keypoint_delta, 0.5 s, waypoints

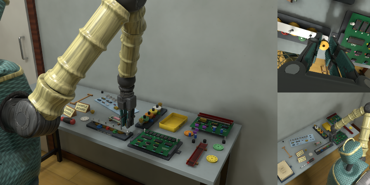R -58 632 1151, 0 100 1, 83 1 -56, 20. Base. Camera 715, 0 38 93, 100 0 0

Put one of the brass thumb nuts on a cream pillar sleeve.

R498510499505499496495499503 B500500500
